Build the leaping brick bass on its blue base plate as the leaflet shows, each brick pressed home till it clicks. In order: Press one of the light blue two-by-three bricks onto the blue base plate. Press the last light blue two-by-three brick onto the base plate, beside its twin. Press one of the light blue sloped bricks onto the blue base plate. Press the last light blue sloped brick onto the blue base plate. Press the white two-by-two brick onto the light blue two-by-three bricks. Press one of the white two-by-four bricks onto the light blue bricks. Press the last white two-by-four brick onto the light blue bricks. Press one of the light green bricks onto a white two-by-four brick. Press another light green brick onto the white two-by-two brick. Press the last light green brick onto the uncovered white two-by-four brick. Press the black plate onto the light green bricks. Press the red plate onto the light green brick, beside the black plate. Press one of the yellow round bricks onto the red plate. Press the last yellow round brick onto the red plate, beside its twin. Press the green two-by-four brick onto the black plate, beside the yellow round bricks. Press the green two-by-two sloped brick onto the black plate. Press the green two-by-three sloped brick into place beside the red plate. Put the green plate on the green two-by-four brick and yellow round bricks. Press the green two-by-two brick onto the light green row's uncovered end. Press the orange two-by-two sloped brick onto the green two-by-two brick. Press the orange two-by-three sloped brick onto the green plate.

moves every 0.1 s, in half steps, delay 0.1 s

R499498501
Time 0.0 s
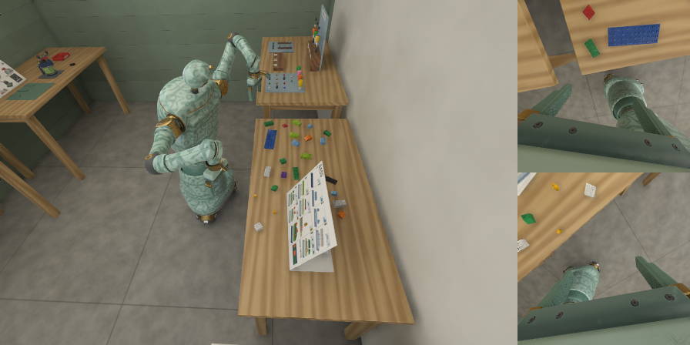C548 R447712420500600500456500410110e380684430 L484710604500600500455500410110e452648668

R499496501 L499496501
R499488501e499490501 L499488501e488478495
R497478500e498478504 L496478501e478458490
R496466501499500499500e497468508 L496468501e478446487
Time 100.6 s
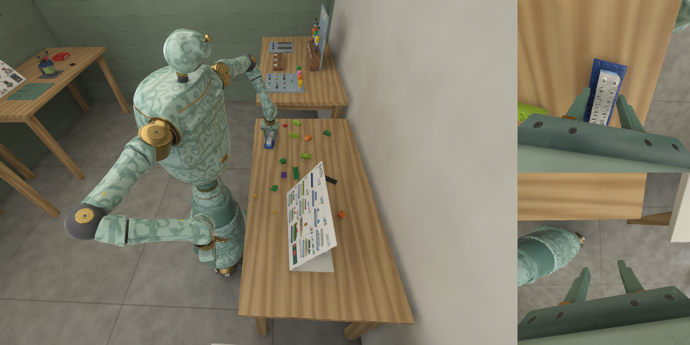C548 R447720341500600500517500402050e382634330 L506764560500600500402500522049e475649589

L535460506500466500500
L554472513500446500500
L567486521500434500500
L572494527500426500500
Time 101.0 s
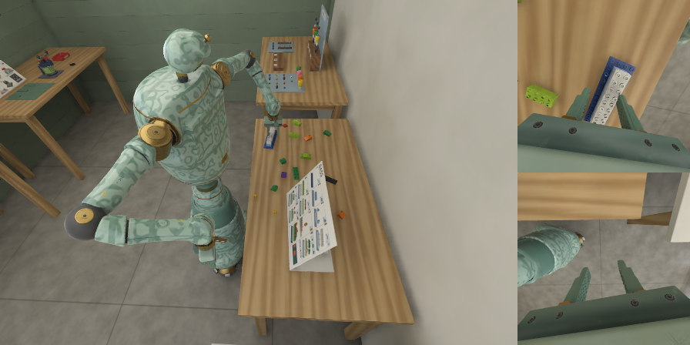C548 R447720341500600500517500402050e382634330 L511756561501600500400501506049e475645590

L568498531500424500500
L563500532500424500500
L562502533500424500500
L565508533499426499500e527526479
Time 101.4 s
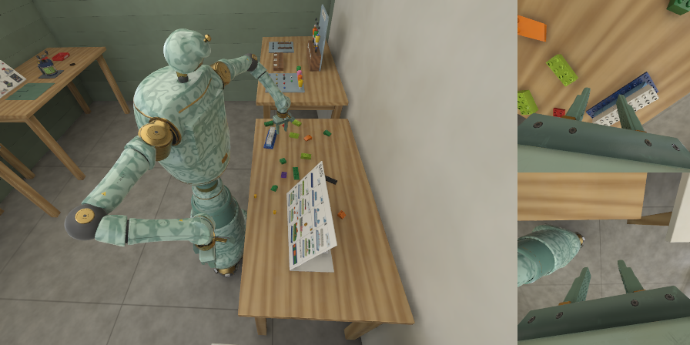C548 R447720341500600500517500402050e382634330 L527755567500600501414500448049e479650588

L563516532499426499500e534532472
L561526529500432500500
L551532524500442500500
L533534516500462500500
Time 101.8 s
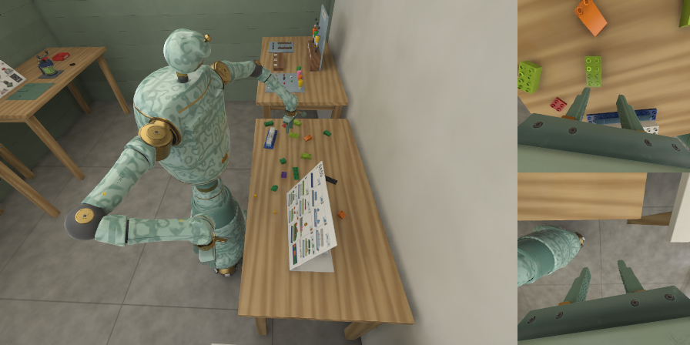C548 R447720341500600500517500402050e382634330 L540758573500600500452500412049e485656582

L515530508
L503518503501496499500
hold
hold
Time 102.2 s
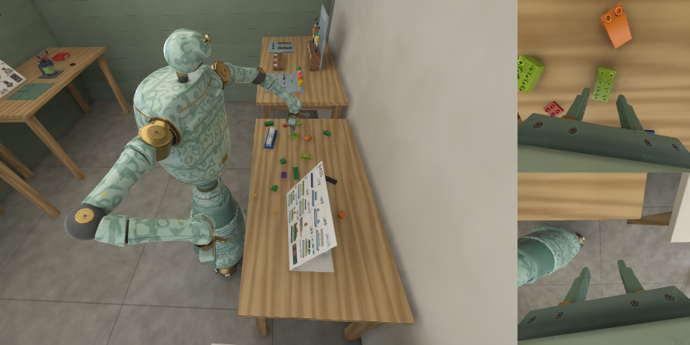C548 R447720341500600500517500402050e382634330 L544764575500600500468500405049e488663576

L500500500
hold
L506506500500502500500
L508514503500504500500
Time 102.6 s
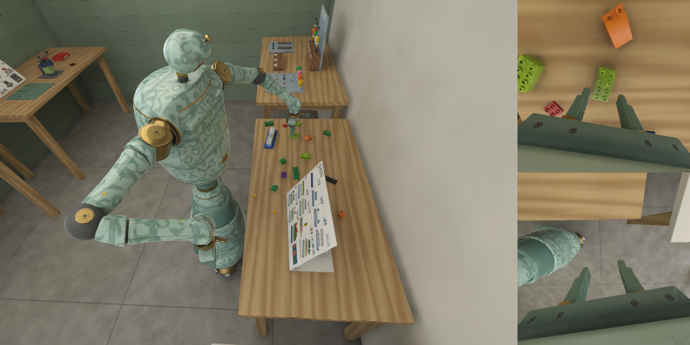C548 R447720341500600500517500402050e382634330 L544764575500600500468500405049e488663576

L507522502
L503526500
L499524499
L499516501500500500460
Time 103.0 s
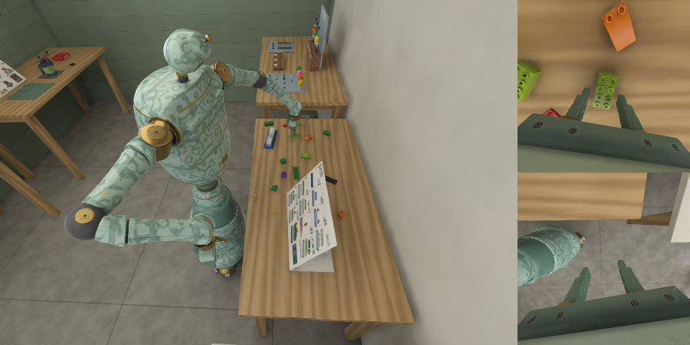C548 R447720341500600500517500402050e382634330 L546769576500600500467500406049e490667573

L500508500500500500460
L500502500500500500469
hold
L500500500
L499486499
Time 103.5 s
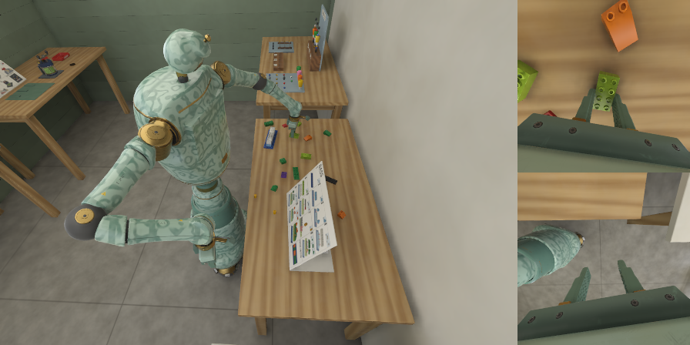C548 R447720341500600500517500402050e382634330 L546770576500600500467500406031e490669571

L497466500500504500500
L489448497500520500500
L479442489500538500500
L462446478500558500500
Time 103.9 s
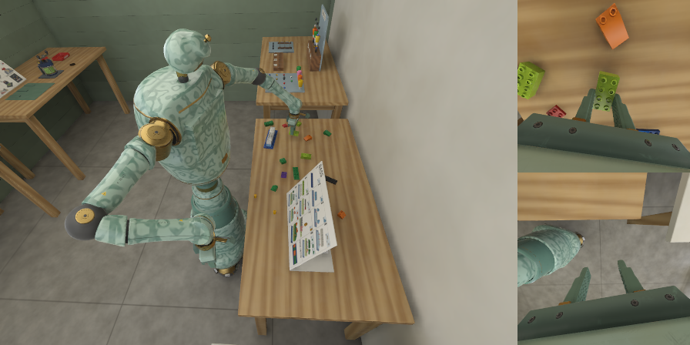C548 R447720341500600500517500402050e382634330 L544763575500600500458500409031e488664576

L445454468500570500500
L426460459500576500500
L415466453499576501500
L407474449500576503500
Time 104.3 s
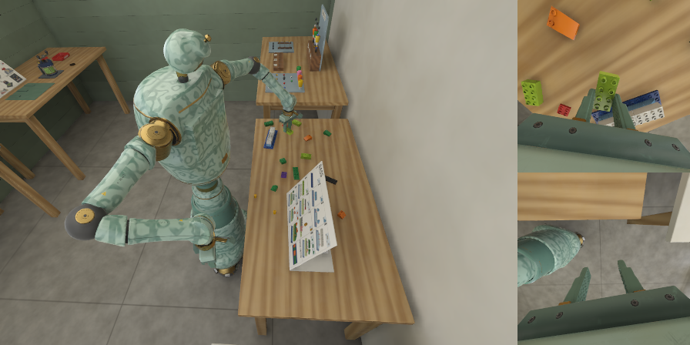C548 R447720341500600500517500402050e382634330 L532754568501600501420501440031e481652585

L405480451500578503500
L409490455499578501500
L417500464499574501500
L432512475500564500500
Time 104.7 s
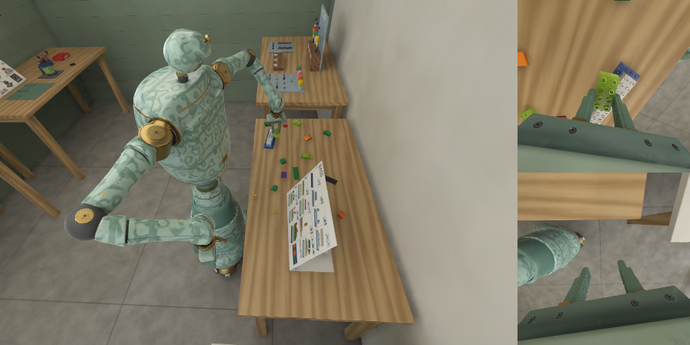C548 R447720341500600500517500402050e382634330 L514750559500600500400500491031e475643590

L450522483500552500500
L472530493500530500500
L489530499
L499520501500502500500
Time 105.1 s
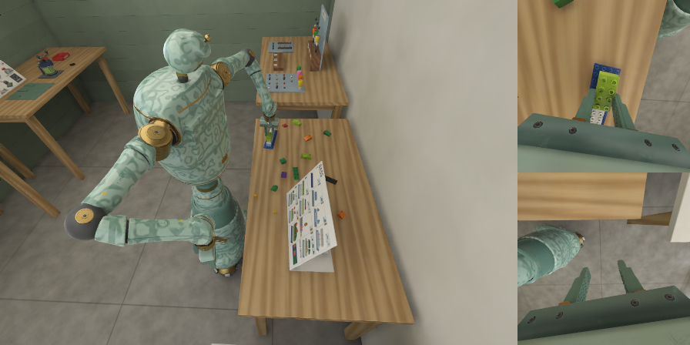C548 R447720341500600500517500402050e382634330 L505755556500600500402500522031e474643591

hold
hold
hold
L501504499
L501508499
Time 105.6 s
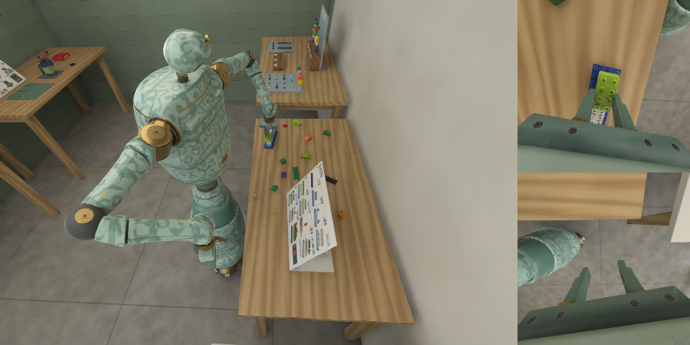C548 R447720341500600500517500402050e382634330 L505757556500600500402500522031e474645590

L500510497
L500508497
L500510497
L500516500
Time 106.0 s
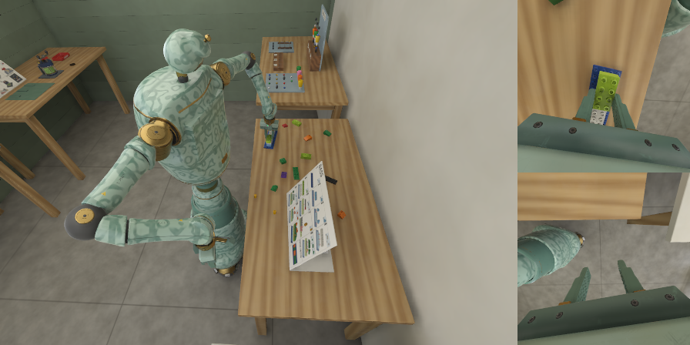C548 R447720341500600500517500402050e382634330 L505759556500600501402500522031e475647590

L500520500
L500520500
L500518500
hold
L500510500
